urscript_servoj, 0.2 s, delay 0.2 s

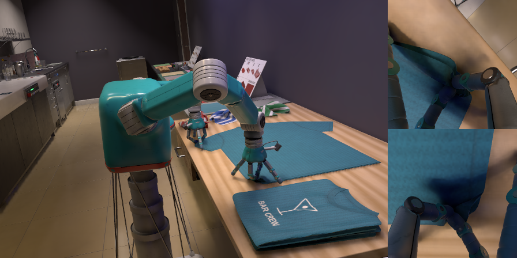R joints -67 147 51 111 -73 50 4, 396 -321 811, -1 1 -100, -71 -71 0, 0, tips 0 -7 114, 90 0 114, 0 1 111, -89 0 115. L joints 68 52 -71 139 -103 91 -81, 286 170 810, -1 1 -100, -100 1 1, 0, tips 0 9 115, 89 0 114, 0 -4 112, -90 0 114. Torso joints 357. Base. Camera 22 -1403 1357, 15 95 -29, 98 -19 -11
servoj([-1.1675, 2.5630, 0.8833, 1.9345, -1.2745, 0.8685, 0.0678]) # right
rq_move(255) # right
set_thumb([0.000, -0.007, 0.114]) # right
set_index([0.090, 0.000, 0.114]) # right
set_middle([0.000, 0.001, 0.111]) # right
set_ring([-0.089, 0.000, 0.115]) # right
servoj([1.1934, 0.9160, -1.2446, 2.4225, -1.8056, 1.5898, -1.4192]) # left
rq_move(255) # left
set_thumb([0.000, 0.009, 0.115]) # left
set_index([0.089, 0.000, 0.114]) # left
set_middle([0.000, -0.004, 0.112]) # left
set_ring([-0.090, 0.000, 0.114]) # left
set_torso([0.357])
set_base([0.000, 0.000, 0.0000])

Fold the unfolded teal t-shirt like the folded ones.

servoj([-1.1663, 2.5700, 0.8851, 1.9290, -1.2701, 0.8690, 0.0667]) # right
rq_move(213) # right
set_thumb([0.000, -0.017, 0.123]) # right
set_index([0.093, 0.000, 0.111]) # right
set_middle([0.000, 0.018, 0.123]) # right
set_ring([-0.096, 0.000, 0.109]) # right
servoj([1.1951, 0.9198, -1.2420, 2.4081, -1.8026, 1.5857, -1.4362]) # left
set_thumb([0.000, 0.004, 0.118]) # left
set_index([0.085, 0.000, 0.117]) # left
set_middle([0.000, -0.001, 0.116]) # left
set_ring([-0.083, 0.000, 0.119]) # left
